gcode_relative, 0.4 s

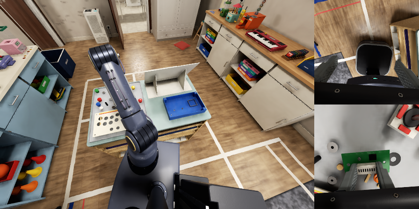R 368 -596 73, 1 -1 -100, -64 -77 0, 35. L 425 131 376, 0 0 -100, 0 -100 0, 110. Base. Head -83 57. Camera -19 -72 755, 6 -55 -83, -99 -12 0

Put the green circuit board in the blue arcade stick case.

T1 G91 G1 X-89.9 Y27.3 Z6.6 A0.1 B0.1 C-5.4 S0.4
